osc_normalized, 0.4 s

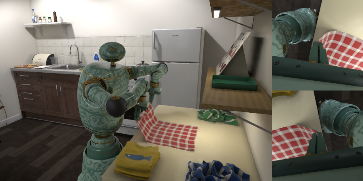R 339 -146 905, -18 0 -98, -98 0 18, 2. L 342 143 917, -18 -1 -98, 98 1 -18, 2. Base. Camera 739 -1175 1392, -35 90 -27, 93 36 -2

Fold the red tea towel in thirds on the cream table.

[0.126, 0.003, -0.173, 0.003, 0.114, 0.001, 0.96, 0.153, 0.001, -0.176, 0.001, 0.116, -0.001, 1.00, 0.000, 0.000, 0.000]
